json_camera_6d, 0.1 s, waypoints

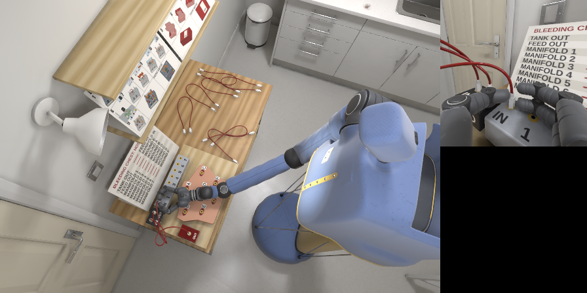R -333 295 1532, -99 17 1, -15 -92 35, 10, tips 0 -17 158, 15 15 159, -15 16 159. Base. Camera 2438, 0 -38 -93
{"arm": {"position": [-0.333, 0.295, 1.532], "rotation": [-0.073, -0.347, -0.935, -0.154, -0.922, 0.354], "gripper": 0.010, "thumb": [0.000, -0.017, 0.158], "index": [0.015, 0.015, 0.159], "middle": [-0.015, 0.016, 0.159]}, "base": [0.000, 0.000, 0.000]}

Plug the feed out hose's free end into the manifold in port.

{"arm": {"position": [-0.329, 0.296, 1.535], "rotation": [-0.092, -0.336, -0.937, -0.157, -0.925, 0.347], "gripper": 0.028, "thumb": [0.000, -0.026, 0.158], "index": [0.015, 0.025, 0.161], "middle": [-0.015, 0.023, 0.160]}, "base": [0.000, 0.000, 0.000]}
